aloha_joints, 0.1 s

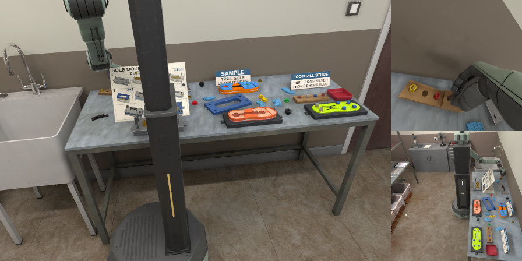R joints 76 39 43 -29 -58 55, 191 -715 80, 1 0 -100, -50 -87 -1, 11, tips 20 41 149, 31 71 150, 8 72 150, -13 49 80. Torso joints 790. Base. Camera -174 1000 825, -7 -82 -57, -99 11 -4
[1.319, 0.683, 0.754, -0.511, -1.008, 0.953, 0.09, 0.020, 0.041, 0.149, 0.031, 0.071, 0.150, 0.008, 0.072, 0.150, -0.013, 0.049, 0.080, 0.790, 0.000, 0.000, 0.000]

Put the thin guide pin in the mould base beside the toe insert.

[1.319, 0.683, 0.754, -0.511, -1.008, 0.953, 0.03, 0.020, 0.045, 0.149, 0.031, 0.065, 0.150, 0.008, 0.067, 0.150, -0.013, 0.049, 0.079, 0.790, 0.000, 0.000, 0.000]
